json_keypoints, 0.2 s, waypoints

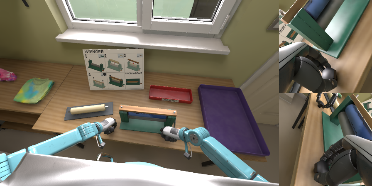R 319 -131 773, 0 0 -100, 49 87 0, 27, tips 15 23 124, 21 65 126, 4 66 125. L 337 205 766, 1 -1 -100, -90 43 -1, 27, tips 15 -24 124, 21 -66 126, 4 -67 125. Base. Head 6 54. Camera 101 8 1496, 58 6 -81, 11 -99 0
{"right": {"points": [318.9, -130.8, 893.0, 307.2, -151.1, 773.0, 330.6, -110.0, 773.1], "thumb": [14.8, 23.1, 124.5], "index": [21.2, 64.9, 126.3], "middle": [3.7, 65.8, 125.2]}, "left": {"points": [336.0, 205.5, 885.9, 315.6, 215.0, 765.6, 358.3, 194.6, 766.1], "thumb": [15.4, -24.0, 124.2], "index": [21.0, -66.0, 125.6], "middle": [4.0, -66.7, 124.9]}, "base": [0.0, 0.0, 0.000], "head": [0.105, 0.944]}

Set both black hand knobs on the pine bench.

{"right": {"points": [319.4, -130.0, 884.7, 311.0, -144.9, 764.8, 327.5, -116.7, 764.6], "thumb": [16.9, 45.3, 118.4], "index": [20.2, 47.1, 120.4], "middle": [4.0, 58.6, 122.5]}, "left": {"points": [336.5, 205.1, 884.6, 322.4, 211.8, 764.6, 351.7, 198.0, 764.7], "thumb": [17.4, -44.3, 118.7], "index": [20.3, -52.6, 121.5], "middle": [4.5, -59.9, 123.2]}, "base": [-0.1, 0.0, 0.000]}
